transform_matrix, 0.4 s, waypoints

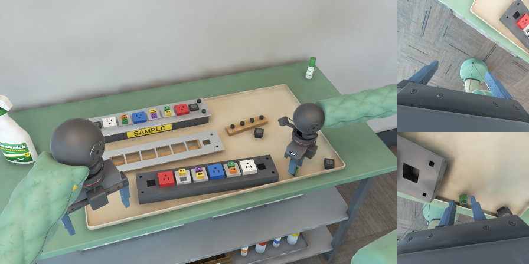R 562 -287 45, 0 0 -100, 27 -96 0, 34. L 544 345 313, 0 0 -100, 0 -100 0, 110. Camera 52 432 1004, 59 -40 -70, -55 -83 1
right matrix: 0.962 0.274 -0.001 0.562 0.274 -0.962 -0.003 -0.287 -0.002 0.003 -1.000 0.045; gripper: 0.034
left matrix: 1.000 0.000 -0.002 0.544 0.000 -1.000 0.001 0.345 -0.002 -0.001 -1.000 0.313; gripper: 0.110

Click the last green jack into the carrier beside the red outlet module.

right matrix: 0.966 0.259 -0.001 0.561 0.259 -0.966 0.002 -0.287 -0.001 -0.002 -1.000 0.035
left matrix: 1.000 0.001 -0.001 0.544 0.001 -1.000 0.001 0.344 -0.001 -0.001 -1.000 0.314
